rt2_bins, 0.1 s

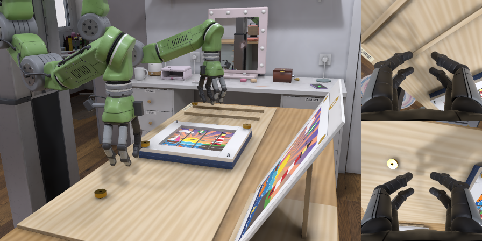R 433 -303 79, 0 1 -100, -14 99 1, 34, tips 19 -25 147, 18 24 146, -18 24 146, -18 -25 146. L 473 298 80, 2 -1 -100, 82 -58 2, 35, tips 19 25 147, 18 -25 147, -18 -25 147, -18 25 146. Base. Camera 851 -983 400, -35 89 -29, 93 36 -3

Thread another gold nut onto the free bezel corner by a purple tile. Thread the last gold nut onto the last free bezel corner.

0 127 116 123 128 128 166 186 128 128 128 128 128 128 128 128 128 128 128 128 114 146 128 129 127 159 185 128 128 128 128 128 128 128 128 128 128 128 128 128 128 128
